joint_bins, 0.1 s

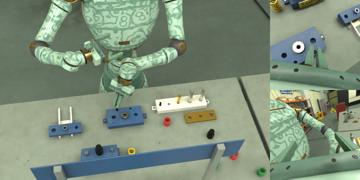R joints 40 39 -32 112 -72 88 -80, 332 -67 368, -41 91 -7, 91 40 -9, 110. L joints 46 8 -69 91 49 -83 -124, 468 -80 83, 44 -36 -82, -64 -77 0, 8. Torso joints 450. Base. Camera 1407 -120 1528, -57 8 -82, 14 99 0

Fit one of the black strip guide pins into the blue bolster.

128 128 128 128 128 128 128 255 127 128 127 126 126 131 127 0 128 128 128 128
